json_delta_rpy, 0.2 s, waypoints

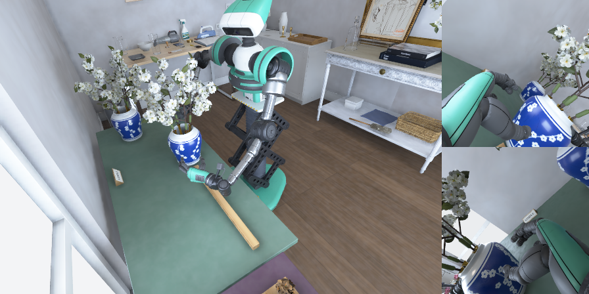R 420 -183 915, 26 97 0, 97 -26 0, 45, tips 15 17 124, 23 77 125, 6 77 126, -10 40 66, -21 39 60. L 525 215 911, -27 -96 1, -95 26 -17, 72, tips 15 -3 124, 24 -90 126, 7 -90 126, -10 -40 66, -22 -39 60. Base. Camera 786 1019 1591, -37 -71 -60, -85 52 -9

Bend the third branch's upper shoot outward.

{"right": {"position": {"x": 0.0, "y": 0.0, "z": -20.0}, "rotation": {"roll": 0.1, "pitch": 0.1, "yaw": -0.1}, "grip": 0.48, "thumb": {"thumb_x": 0.1, "thumb_y": -0.5, "thumb_z": 0.1}, "index": {"index_x": 0.6, "index_y": 0.0, "index_z": 0.3}, "middle": {"middle_x": 0.0, "middle_y": -0.4, "middle_z": -0.6}, "ring": {"ring_x": -0.1, "ring_y": 0.0, "ring_z": -0.3}, "little": {"little_x": -0.2, "little_y": -0.1, "little_z": -0.3}}, "left": {"position": {"x": 0.0, "y": 0.0, "z": -18.0}, "rotation": {"roll": 0.2, "pitch": -0.1, "yaw": -0.1}, "grip": 0.77, "thumb": {"thumb_x": -0.3, "thumb_y": 0.3, "thumb_z": 0.2}, "index": {"index_x": -0.1, "index_y": 0.6, "index_z": -0.1}, "middle": {"middle_x": 0.0, "middle_y": -0.2, "middle_z": 0.0}, "ring": {"ring_x": -0.3, "ring_y": 0.1, "ring_z": -0.5}, "little": {"little_x": 0.4, "little_y": 0.9, "little_z": -0.5}}, "base": {"forward": -0.1, "left": -0.3, "turn_left": 0.0}}
